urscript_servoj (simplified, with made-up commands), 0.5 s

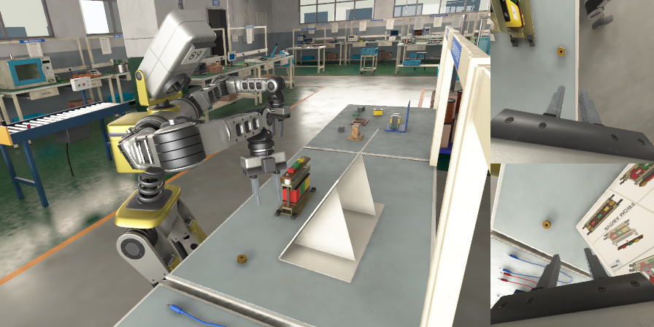R joints 114 50 -106 122 -85 93 -49, 381 -219 193, 10 -19 -98, 89 46 0, 46. L joints 122 76 -115 111 99 -94 88, 381 368 192, 0 0 -100, -82 57 0, 29. Torso joints 387. Base. Camera 449 -1005 612, -14 92 -37, 99 13 -6
right: servoj([1.9868, 0.8803, -1.8427, 2.1299, -1.4815, 1.6262, -0.8468])
right: rq_move(149)
left: servoj([2.1318, 1.3337, -2.0061, 1.9303, 1.7253, -1.6333, 1.5356])
left: rq_move(188)
set_torso([0.387])
set_base([0.000, 0.000, 0.0000])

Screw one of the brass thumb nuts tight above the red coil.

right: servoj([1.9859, 0.8751, -1.8423, 2.1268, -1.4807, 1.6269, -0.8448])
left: servoj([2.1333, 1.3416, -2.0046, 1.9346, 1.7232, -1.6355, 1.5334])
set_base([0.000, 0.000, -0.0188])
